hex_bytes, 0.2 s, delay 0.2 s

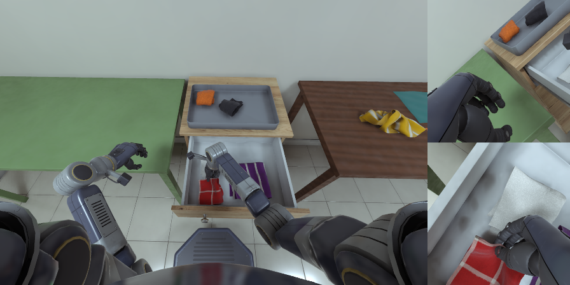R -27 772 289, -12 81 -58, 2 59 81, 0, tips 16 62 119, 21 74 125, 4 72 125, -12 69 122, -27 71 109. L -279 567 298, 11 98 19, -24 21 -95, 27, tips 15 -26 124, 21 -68 125, 4 -67 125, -13 -68 122, -28 -70 109. Base. Head 0 56. Camera 1490, 0 83 56, 100 0 0

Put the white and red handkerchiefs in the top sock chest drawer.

80783C7F580D7C17AFFFF800800800800800800800800800800800800800800800800800800800800800B71800800800800800800800800800800800800800800800800800800800800
